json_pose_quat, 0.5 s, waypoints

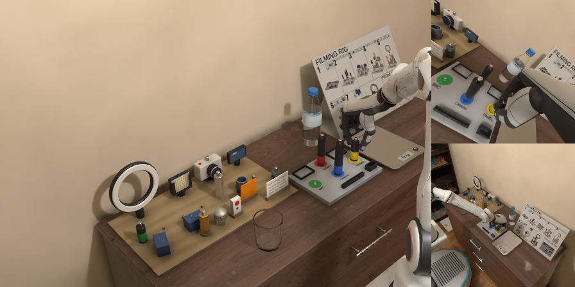R 555 -357 887, -1 0 -100, 100 1 -1, 12, tips 22 43 176, 22 90 178, 10 63 98, -14 59 88, -31 57 79. Base. Camera -320 829 1862, 67 -49 -55, -62 -78 -7
{"arm": {"position": [0.555, -0.357, 0.887], "rotation": [0.002, -0.705, -0.709, 0.003], "gripper": 0.012, "thumb": [0.022, 0.043, 0.176], "index": [0.022, 0.090, 0.178], "middle": [0.010, 0.063, 0.098], "ring": [-0.014, 0.059, 0.088], "little": [-0.031, 0.057, 0.079]}, "base": [0.000, 0.000, 0.000]}

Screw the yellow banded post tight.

{"arm": {"rotation": [0.002, -0.705, -0.709, 0.004], "gripper": 0.000, "thumb": [0.004, 0.052, 0.176], "index": [0.040, 0.081, 0.177], "little": [-0.030, 0.058, 0.079]}}
